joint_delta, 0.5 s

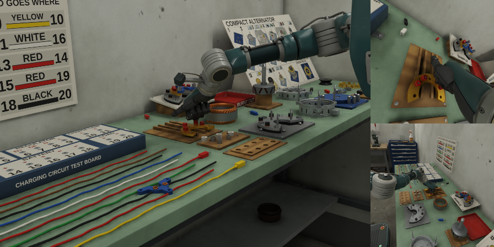R joints 73 33 -89 84 39 -72 82, 654 -119 6, -1 0 -100, 94 -34 -1, 0, tips 54 100 78, 23 47 56, 5 45 53, -12 43 51, -29 45 53. Torso joints 710. Base. Camera -178 815 368, 66 -71 -27, -74 -67 -4

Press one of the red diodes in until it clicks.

R478493496479484524502500t501499500i500503499m500503499r499501494l500500499
